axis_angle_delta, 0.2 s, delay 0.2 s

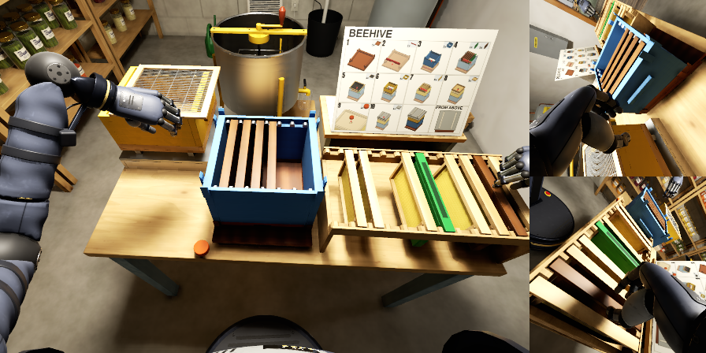R 444 -608 196, 17 -1 -98, 9 100 0, 15, tips 15 26 125, 15 68 125, 6 43 74, -10 40 66, -22 40 59. L 581 231 276, 41 -3 -91, 7 100 1, 36, tips 15 -21 125, 21 -72 126, 4 -73 126, -12 -73 122, -27 -75 109. Base. Camera 123 -3 701, 59 -2 -81, -4 -100 0

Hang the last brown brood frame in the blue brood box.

right position: 0.0 0.0 -0.3; rotation: -1.00 -0.09 -0.01 0.4; gripper: 1.4; thumb: 0.0 0.0 0.0; index: 0.1 0.0 0.0; middle: 0.0 0.0 -0.1; ring: 0.0 0.0 0.0; little: 0.0 0.0 0.0
left position: 0.0 0.0 0.0; thumb: 0.0 0.1 0.0; index: 0.0 0.0 0.0; middle: 0.0 0.0 0.0; little: 0.0 0.0 0.0
base: 0.0 0.0 0.0
